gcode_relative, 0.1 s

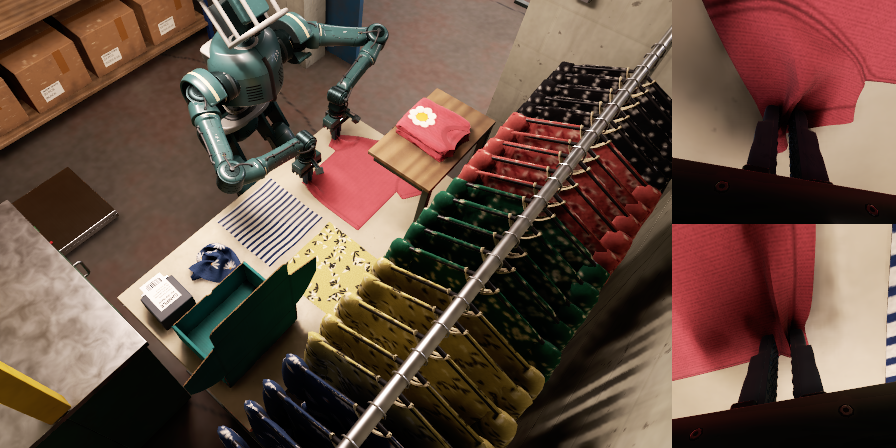R 374 -66 14, 1 0 -100, -1 -100 0, 13. L 307 174 14, 0 0 -100, -1 -100 0, 11. Base. Camera 1178 -892 1501, -33 42 -84, 76 65 3

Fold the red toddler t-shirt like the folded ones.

T1 G91 G1 X0.2 Y0.7 Z-0.1 A0.2 B0.1 C0.0 S8.5
T2 G91 G1 X0.0 Y0.0 Z0.0 A0.0 B0.0 C0.0 S8.0
